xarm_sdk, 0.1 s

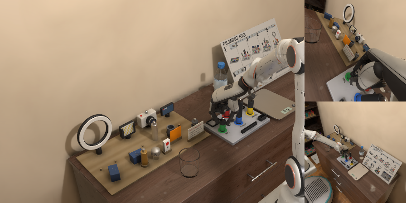R 556 -171 868, 0 0 -100, 86 51 1, 12, tips 22 43 176, 22 91 178, 9 62 105, -14 57 93, -30 56 84. Base. Camera -320 829 1862, 67 -49 -55, -62 -78 -7
arm.set_servo_cartesian([556.4, -171.5, 867.7, 179.7, 0.0, 120.5])
arm.set_gripper_position(75)
arm.move_thumb(21.6, 43.3, 176.4)
arm.move_index(22.0, 91.5, 177.6)
arm.move_middle(8.7, 61.7, 104.9)
arm.move_ring(-13.7, 57.0, 93.3)
arm.move_little(-30.1, 55.7, 84.3)
base.move(0.0, 0.0, 0.0)

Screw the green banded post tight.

arm.set_gripper_position(66)
arm.move_thumb(21.6, 42.7, 176.5)
arm.move_index(22.2, 86.7, 178.6)
arm.move_middle(8.5, 61.9, 105.4)
arm.move_ring(-13.7, 57.0, 93.4)
arm.move_little(-29.7, 55.5, 84.2)
base.move(0.0, -0.1, 0.0)
